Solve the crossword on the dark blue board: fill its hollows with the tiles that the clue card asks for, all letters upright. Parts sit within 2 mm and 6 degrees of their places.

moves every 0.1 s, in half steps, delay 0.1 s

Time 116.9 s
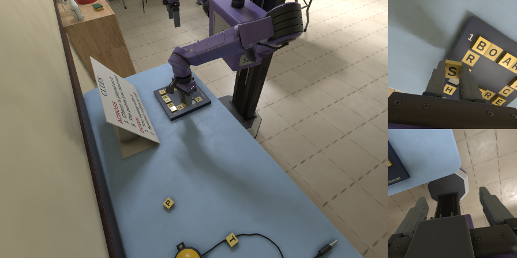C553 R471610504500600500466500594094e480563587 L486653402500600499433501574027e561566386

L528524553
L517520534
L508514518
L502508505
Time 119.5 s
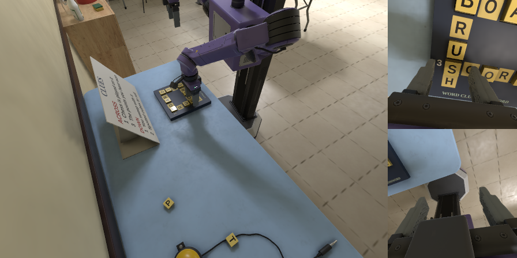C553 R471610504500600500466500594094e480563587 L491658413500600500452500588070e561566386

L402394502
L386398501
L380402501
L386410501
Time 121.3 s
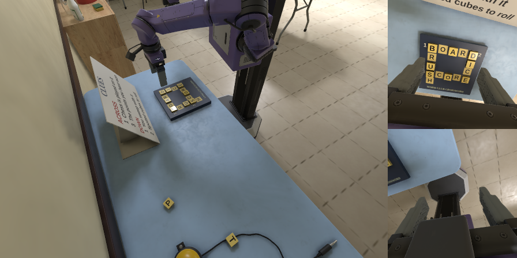C553 R471610504500600500466500594094e480563587 L458627413500600500452500588094e540559400

done
